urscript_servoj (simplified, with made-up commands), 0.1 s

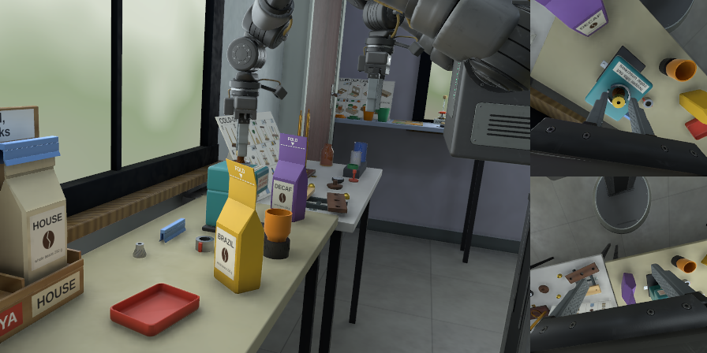R joints 120 15 -80 144 -75 31 -135, 300 -104 306, 0 0 -100, 0 100 0, 110. L joints 118 -2 -133 85 -48 31 -157, 566 56 191, 0 0 -100, -43 90 0, 36. Torso joints 699. Base. Camera 190 1073 364, 29 -93 -21, -95 -31 7
right: servoj([2.0943, 0.2703, -1.3899, 2.5099, -1.3097, 0.5416, -2.3499])
right: rq_move(0)
left: servoj([2.0553, -0.0353, -2.3155, 1.4847, -0.8461, 0.5419, -2.7333])
left: rq_move(171)
set_torso([0.699])
set_base([0.000, 0.000, 0.0000])

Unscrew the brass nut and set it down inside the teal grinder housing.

right: servoj([2.0938, 0.2701, -1.3905, 2.5089, -1.3102, 0.5414, -2.3510])
left: servoj([2.0543, -0.0358, -2.3161, 1.4822, -0.8459, 0.5431, -2.7343])
left: rq_move(254)
set_base([0.000, 0.000, 0.0001])
